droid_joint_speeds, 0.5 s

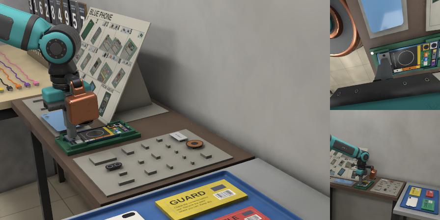R joints 47 -7 120 0 67 59, 403 -364 34, 0 1 -100, 96 -27 0, 0. Camera -235 -1386 504, 64 68 -34, 71 -70 -6

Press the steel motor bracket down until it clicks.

[0.00, 0.02, 0.03, 0.00, -0.05, 0.00, 1.00]
